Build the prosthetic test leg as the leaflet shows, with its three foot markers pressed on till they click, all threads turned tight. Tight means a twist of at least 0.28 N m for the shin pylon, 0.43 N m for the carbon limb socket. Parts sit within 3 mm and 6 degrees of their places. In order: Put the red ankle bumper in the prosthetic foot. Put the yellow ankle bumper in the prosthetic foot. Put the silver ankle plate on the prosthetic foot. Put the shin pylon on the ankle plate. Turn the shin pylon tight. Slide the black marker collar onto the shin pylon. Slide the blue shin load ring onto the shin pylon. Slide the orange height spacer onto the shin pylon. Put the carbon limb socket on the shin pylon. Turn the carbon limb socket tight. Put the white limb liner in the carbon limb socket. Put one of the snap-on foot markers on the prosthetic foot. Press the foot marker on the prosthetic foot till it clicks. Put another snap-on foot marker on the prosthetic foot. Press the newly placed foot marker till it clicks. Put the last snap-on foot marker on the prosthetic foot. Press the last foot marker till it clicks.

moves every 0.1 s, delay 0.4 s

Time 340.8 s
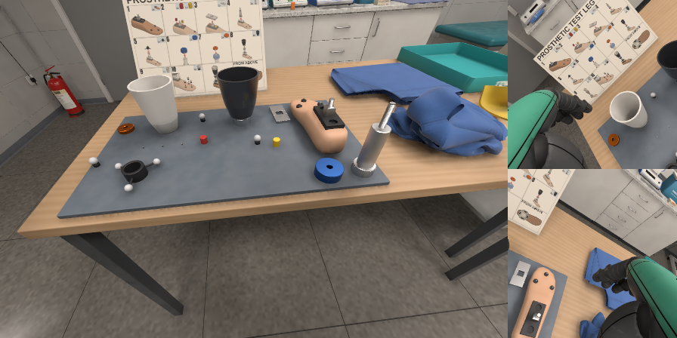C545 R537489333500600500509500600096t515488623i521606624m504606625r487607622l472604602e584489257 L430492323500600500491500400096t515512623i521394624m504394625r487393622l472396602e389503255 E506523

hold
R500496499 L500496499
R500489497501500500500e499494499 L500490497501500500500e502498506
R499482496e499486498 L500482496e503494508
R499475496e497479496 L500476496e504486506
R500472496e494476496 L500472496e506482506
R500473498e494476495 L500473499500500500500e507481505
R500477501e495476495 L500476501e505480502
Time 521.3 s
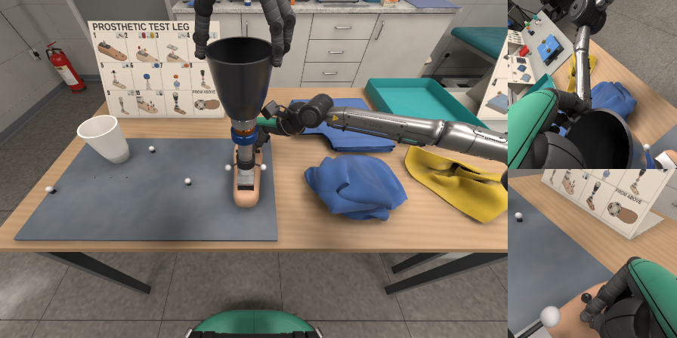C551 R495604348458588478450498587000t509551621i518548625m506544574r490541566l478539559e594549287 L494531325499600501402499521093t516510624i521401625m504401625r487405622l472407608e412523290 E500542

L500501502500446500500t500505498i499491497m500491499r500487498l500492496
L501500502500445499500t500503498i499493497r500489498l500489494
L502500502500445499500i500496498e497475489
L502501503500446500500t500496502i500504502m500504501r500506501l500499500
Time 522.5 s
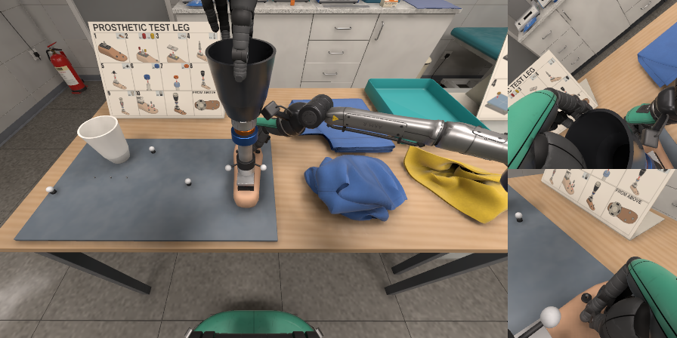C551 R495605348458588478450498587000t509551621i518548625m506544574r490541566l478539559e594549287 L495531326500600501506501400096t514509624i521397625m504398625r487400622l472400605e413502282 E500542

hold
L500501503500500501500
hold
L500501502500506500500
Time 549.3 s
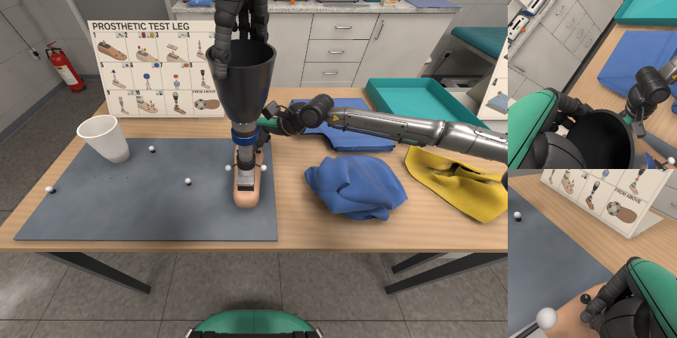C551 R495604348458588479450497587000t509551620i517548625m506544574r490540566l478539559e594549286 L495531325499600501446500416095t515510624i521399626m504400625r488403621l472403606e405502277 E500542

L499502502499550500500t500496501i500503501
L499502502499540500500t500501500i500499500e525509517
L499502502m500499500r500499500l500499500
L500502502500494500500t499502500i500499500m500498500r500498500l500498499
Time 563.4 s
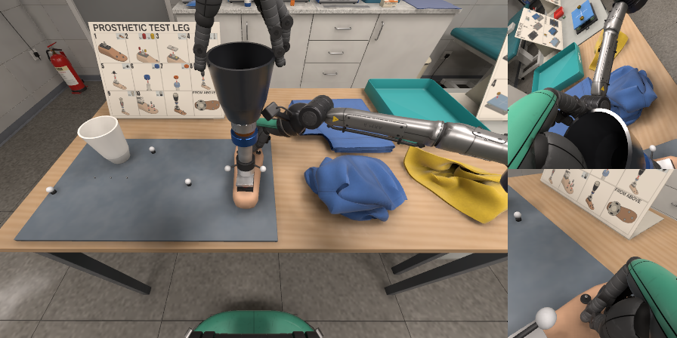C551 R495605348458588478450498587000t509551620i517548625m506544574r490540566l478539559e594549287 L495533324500600500401500483096t516510624i521398625m504397625r488397622l472396602e405515283 E500542

L500500501499507500500t500478504i500510502m501503500l500506503
L500501501500508500500t500468503i500515503m501507500
L500501502500508500500t500468502i500517503m501509500
L500501501500508500500t499469501i501517503m501511500r500501500
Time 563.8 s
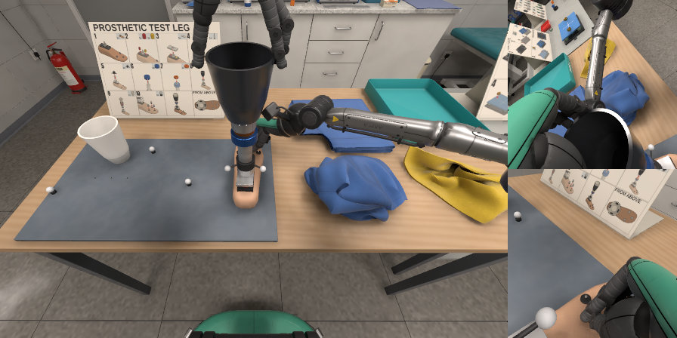C551 R495605348458588478450498587000t509551620i517548625m506544574r490540566l478539559e594549287 L495533325499600501400500495096t516513623i521396625m503402625r488403622l472398603e406517285 E500542

R501512498 L500501501499509500500t497470501i501519503r500502500l500502501
L500501501499510500500t495470501
L500501500500510500500t493470501i502519503
L500501500500508500500
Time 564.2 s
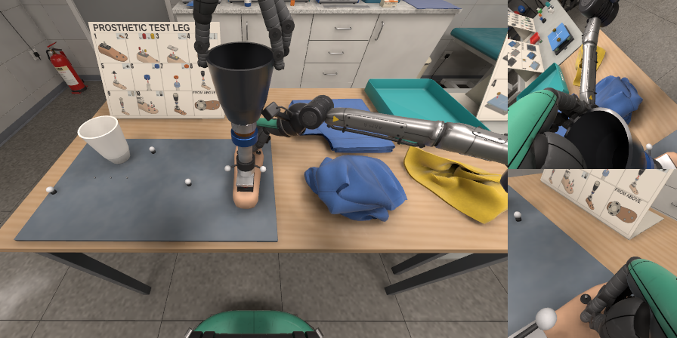C551 R495605348458588478450498587000t509551621i517548625m506544574r490540566l478539559e594549287 L494533325499600501400499506089t518505625i519398625m503402625r488404622l472403606e408517286 E500542

Lt492470501
hold
Lt491470500i503518503
hold
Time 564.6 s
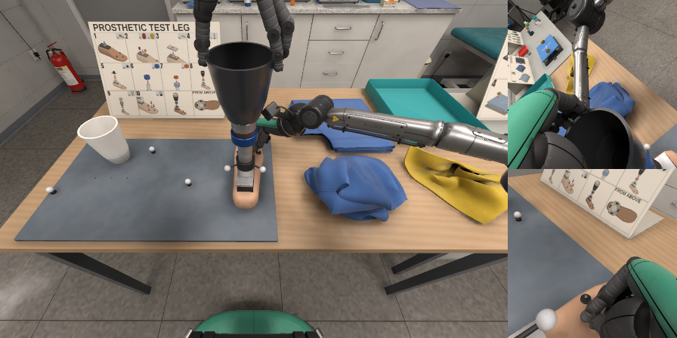C551 R495605348458588478450498587000t509551621i517548625m506544574r490540566l478539559e594549286 L494533325499600501401499517089t519505625i519399625m503402625r488406622l472405607e410518287 E500542

Lt495483501i502510502m501506500
L500501501500499500500t500499500i499501500m500501500
L500500501500497500500t501501500i499499500m500499500r500499500l500499500
L500500501500497500500t501501500i500499500m500498500r500498500l500498499
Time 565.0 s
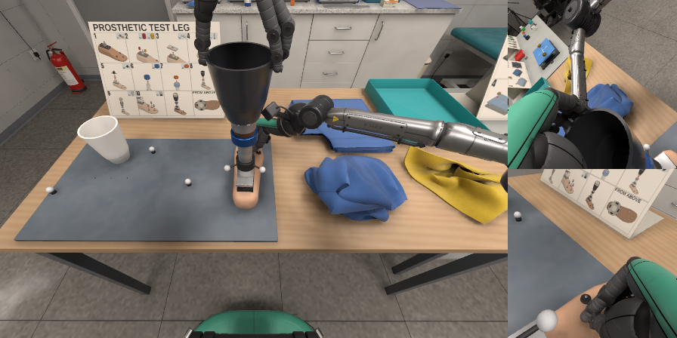C551 R495605348458588478450498587000t509551621i517548625m506544574r490540566l478539559e594549287 L494533325499600501402499519089t518505625i519399625m503403625r488406622l472405607e411518288 E500542

L500501501500498500500t500501500i500499500m500498500r500497500l500498499e498496498
Lt500502500i500498500m500497500r500497500l500497499
L500500502t499507498i501493497m501491499r500489500l500493497
Lt498511495i502490494m501487496r500484496l500487492
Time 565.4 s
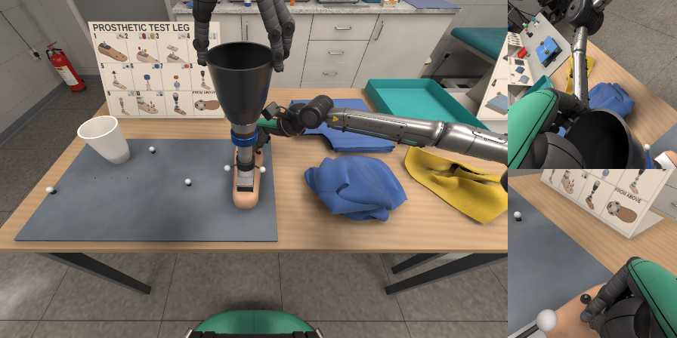C551 R495605348458588478450498587000t509551621i517548625m506544574r490540566l478539559e594549287 L494533324499600501401499516092t518507624i519397625m503402625r488406622l472405607e410518287 E500542

Li502489494r500487496
Lt498505497i501495496r500493497
Lt501502499i501500500
R501507498 L500496502
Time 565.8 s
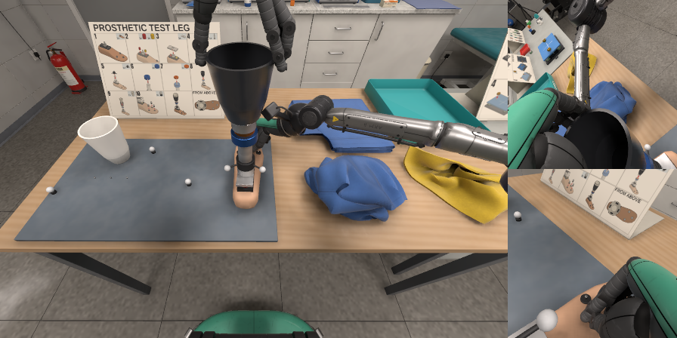C551 R495605348458588478450498587000t509551621i517548625m506544574r490540566l478539559e594549287 L494533324499600501401499514096t518511623i519394624m503397625r487400622l472402606e409517287 E500542

R501496498 L500485502t501500500
R504483499t506490504i499504501 L493478503500498500500t498499501i500503502m501502502r500502501l499496497
R512470503500501498500t506483504i498513502 L478478506500493500500t498496501i500502500m501500500
R525472508502502496500t506477503i498523502 L462484510500489500500t499491503i500504502m500502501
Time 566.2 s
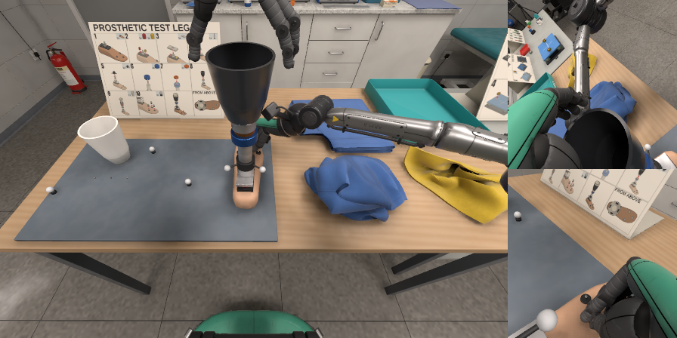C551 R495605348458588478450498587000t509551621i517548625m506544574r490540566l478539559e594549287 L494533325499600501401499514096t516519619i521385619m503387621r487387618l473395602e409517287 E500542

R538488512503503493500t505474503i497527502 L451493514500486500500t499499500i500501500l499498499e474501483
R548502515503504492500t504482500i498519499 L448499517500485500500e473502481
R552505517503504492500i499509499 L448502518500485501500i500499500l499498498e475502480
R553501513503504491500i500503499 L448505517500484501500l499498498
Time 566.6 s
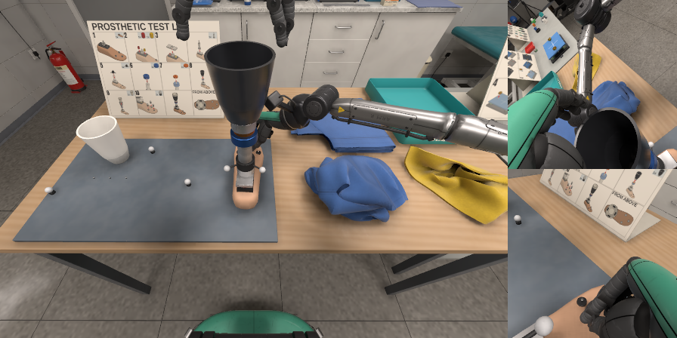C551 R498598348460589478451499587000t507547622i517547624m506544574r490540566l478539559e596545285 L490525326499600501400499510096t516518620i521389621m504388622r487388619l473394601e408514285 E500542

R551491505504505489500t501499500 L449507516500484500500l499497498
R542479493504505489500 L449512515500484500500
R527467480503505490500e519479479 L450518514500484501500
R512459470503504492500 L453524514500483501500l500500499
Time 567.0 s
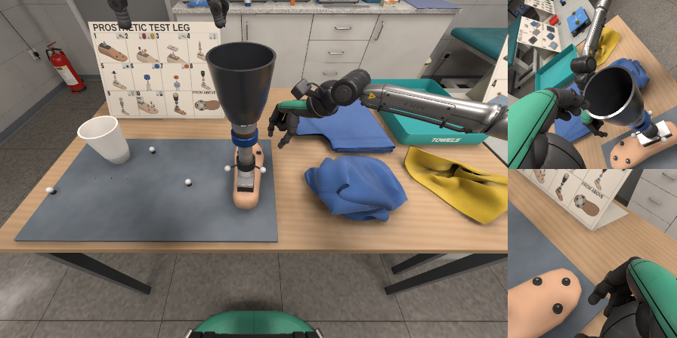C551 R517596354469594484456500590023t514521624i515574626m506544574r490540566l478539559e604542280 L469524332500600501401500488096t515517620i521389621m504389623r487388619l472393600e398515277 E500542

R501456466502503493500 L456529514500483500500
R495456464501503494500 L459534513500484500500l500501500
R492456465501503495500 L461537512500485501500
R492456464501502495500 L463539511500485501500
